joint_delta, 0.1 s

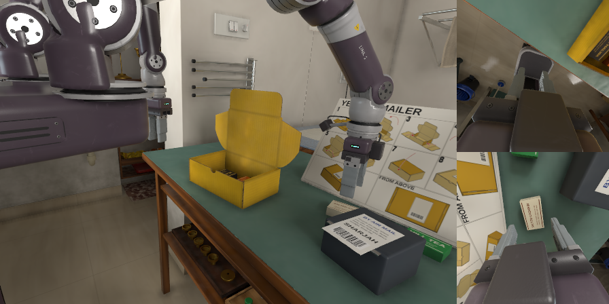R joints 28 58 22 57 0 43 60, 513 -428 84, 1 0 -100, -100 -4 -1, 73. L joints -16 25 26 122 -1 6 25, 331 110 131, 1 0 -100, 14 -99 0, 34. Torso joints 740. Base. Camera -98 -565 328, 72 63 -30, 67 -75 4

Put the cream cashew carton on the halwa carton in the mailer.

R501514498490500498499500 B500500500
